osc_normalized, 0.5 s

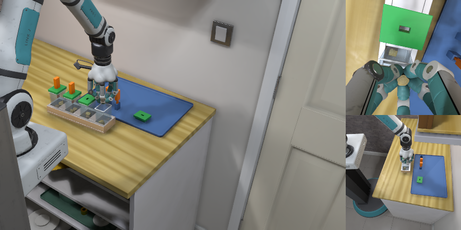R 524 -13 122, 0 0 -100, 69 -72 0, 12, tips 0 -15 147, 14 -4 146, 8 11 146, -8 12 147, -14 -5 146. Base. Camera -540 -638 894, 79 26 -56, 36 -93 8

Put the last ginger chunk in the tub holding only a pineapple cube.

[-0.020, -0.031, -0.038, 0.006, -0.003, 0.001, 1.00, 0.000, -0.009, 0.001, 0.004, -0.005, 0.004, 0.007, 0.007, 0.005, -0.008, 0.003, 0.000, -0.012, -0.008, 0.007, 0.000, 0.000, 0.000]
